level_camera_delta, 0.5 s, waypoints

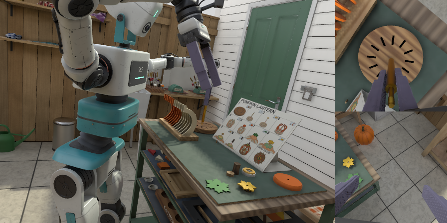R 131 58 640, 46 87 -20, -39 0 -92, 128. L 301 273 1516, 0 100 0, 39 0 92, 17. Base. Camera 459, 4 24 97, 99 -16 0

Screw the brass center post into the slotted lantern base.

R500500500 L498509499500500500483 B500500500
